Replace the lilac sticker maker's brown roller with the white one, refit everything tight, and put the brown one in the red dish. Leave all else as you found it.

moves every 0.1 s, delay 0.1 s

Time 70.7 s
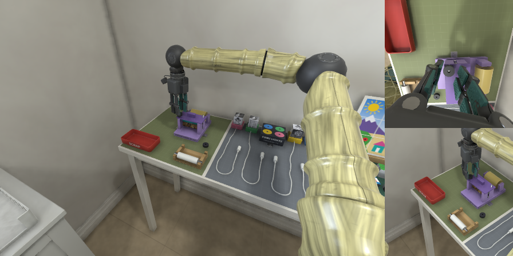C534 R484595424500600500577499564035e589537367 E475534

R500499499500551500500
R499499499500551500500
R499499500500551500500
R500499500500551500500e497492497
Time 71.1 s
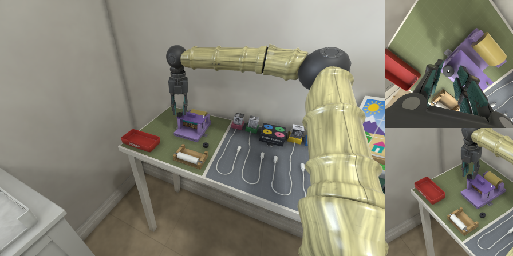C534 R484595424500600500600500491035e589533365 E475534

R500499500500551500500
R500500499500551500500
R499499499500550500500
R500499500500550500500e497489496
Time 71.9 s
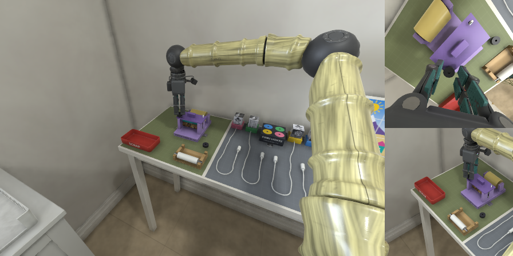C534 R484595424500600500494500400035e585523361 E475534

R500509500500504500500
R500506500
R500502500
hold
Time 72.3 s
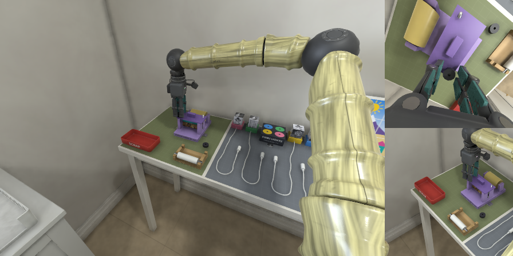C534 R484598424500600500481500402035e585522361 E475534

hold
R500500499500500500465
hold
hold
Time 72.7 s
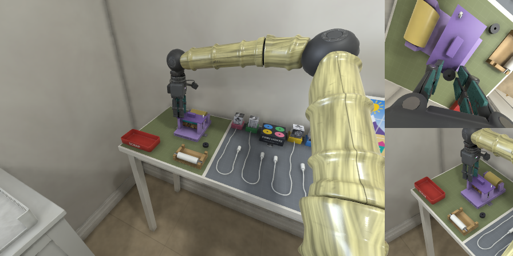C534 R484599424500600500481500402032e585523361 E475534

hold
R500499500500498500500
R500499500500481500500e503508503
R500499500501460500500
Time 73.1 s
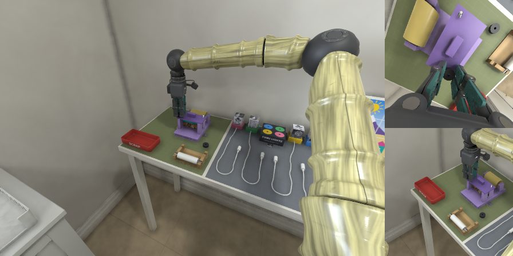C534 R484599424500600500482500402022e585523362 E475534

R500499500500451500500
R500499500500449499500
R500499500501448500500
R500499500500448500500e505514505
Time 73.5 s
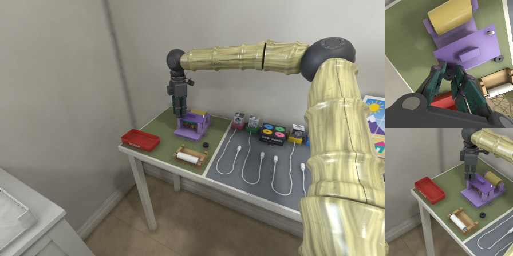C534 R484599424500600500548500412022e587528363 E475534

R500499500500448500500
R500499499500449500500
R500499499500449500500
R500498499500448500500
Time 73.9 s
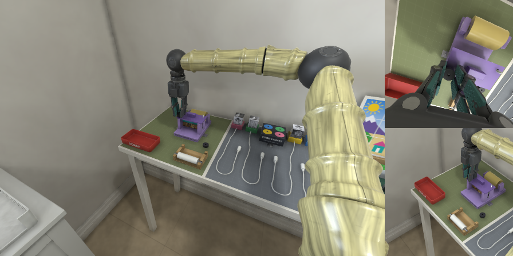C534 R484599424500600500596500471022e588533365 E475534

R500498499500449500500
R500498499500449500500
R500498499500449500500e502511503
R500498499500449500500
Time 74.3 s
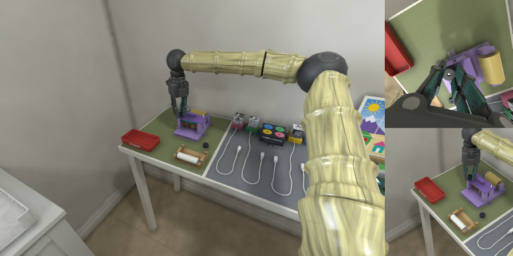C534 R484599424500600500588500547022e589537366 E475534

R500498499500449500500
R500498499500448500500
R500498499500449500500
R500498499500449500500
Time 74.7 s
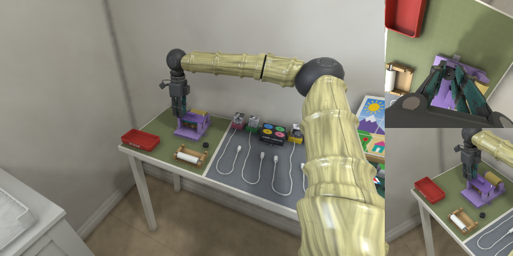C534 R484598424500600500529500596022e590540368 E475534

R500498499500448500500e501510503
R500498499500448500500
R500497500500449500500
R500497500500449500500
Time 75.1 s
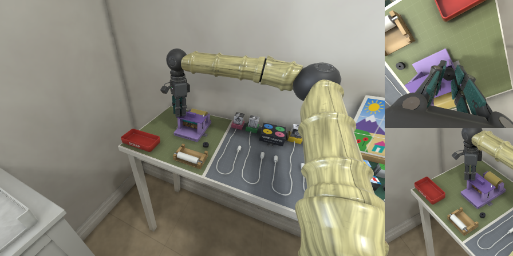C534 R484598424500600500453500588022e590544369 E475534

R500497500500449500500
R500497500500448500500
R500497499501449500500e501507502
R500497499501449500500
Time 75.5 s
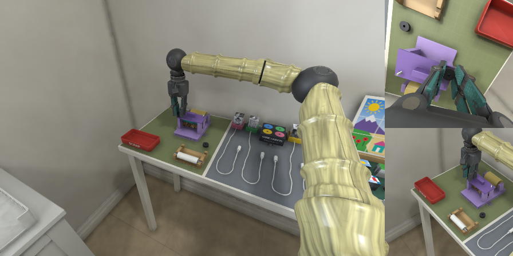C534 R484598424500600499404500529022e590547369 E475534

R500497500500448500500
R500497500500448500500
R500497499500449500500
R500497499500451500500e500507502
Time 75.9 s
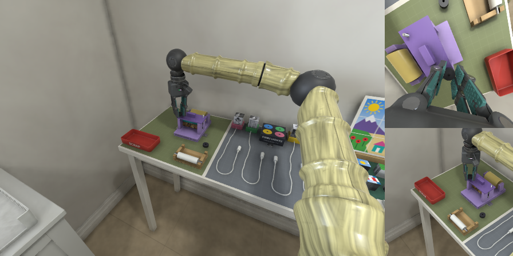C534 R484598424500600500412500453022e590550370 E475534

R500497499500468500500
hold
hold
R500497499500500500500
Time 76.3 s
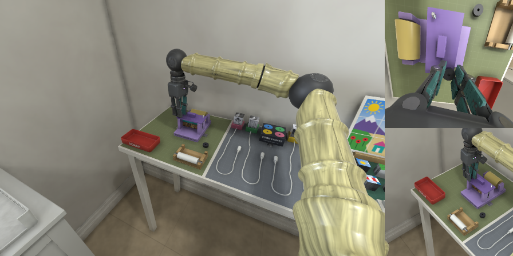C534 R484598424500600500443500418022e590552371 E475534

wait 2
R500497499501500500512
hold
R499498499500500500500
hold
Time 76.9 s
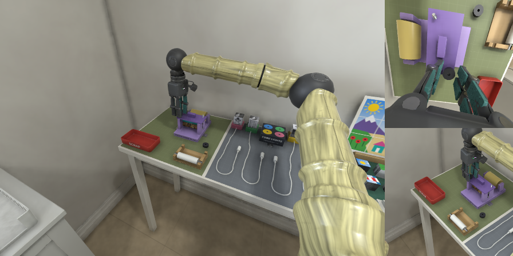C534 R484597424500600501443501418035e590552371 E475534

R499498500500501500500
R499493499500503500500
R499491499500513500500
R499495500500531500500
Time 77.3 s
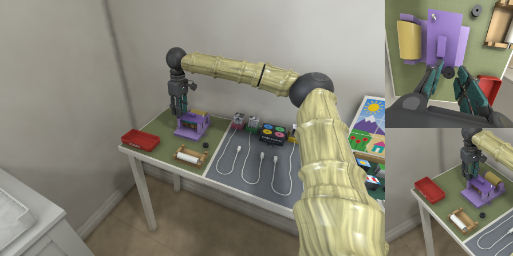C534 R484596424500600500442500419035e590551371 E475534

R501499500500545500500
R501500500500550500500
R500499500500550500500e500497499
R499499499500550500500
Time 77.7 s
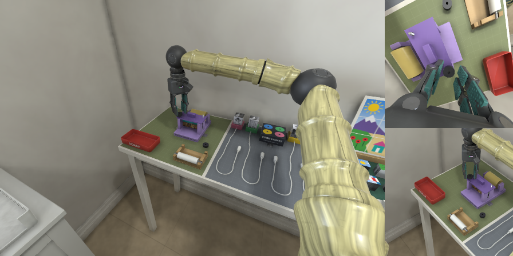C534 R484595424500600500406500466035e590548370 E475534

R499500500500550500500
R500499500500550500500
R500499499500551500500
R500499499500551500500
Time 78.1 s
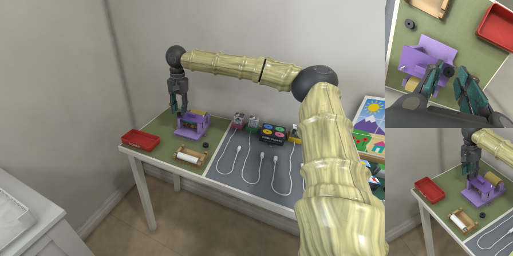C534 R484595424500600500409500541034e590545369 E475534

R500499500500550500500e500497499
R499499500500550500500
R499501500500550500500
R499500499501550500500
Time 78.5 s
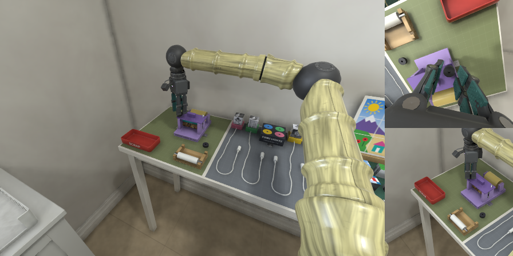C534 R484595424500600499463501593034e590543368 E475534

R500498499501550500500
R500499499500547500500
R500505500500531500500
R500509500500513500500
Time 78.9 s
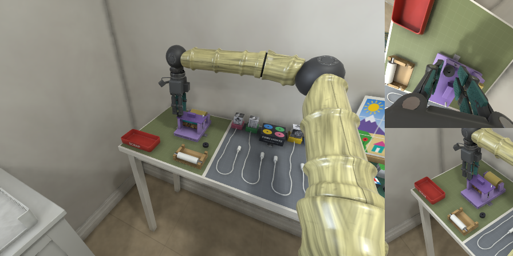C534 R484595424500600500536500593034e589538367 E475534

R500508500500504500500
R500505500
R499502499
hold
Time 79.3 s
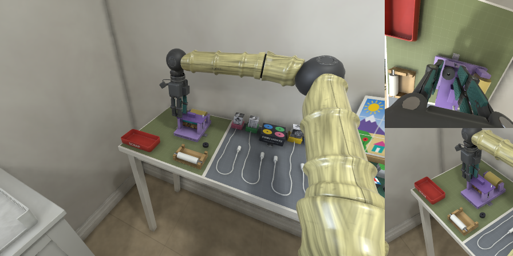C534 R484598424500600500548500588035e589539367 E475534

hold
hold
R500500500500500500465
hold
hold
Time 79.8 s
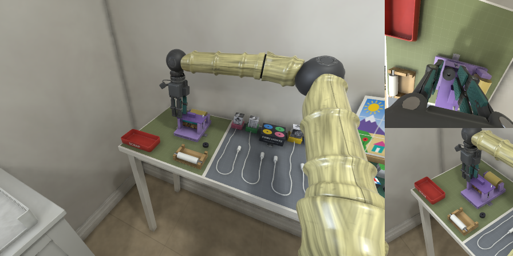C534 R484599424500600500548500588034e589539367 E475534

hold
hold
hold
R500499500500489500500
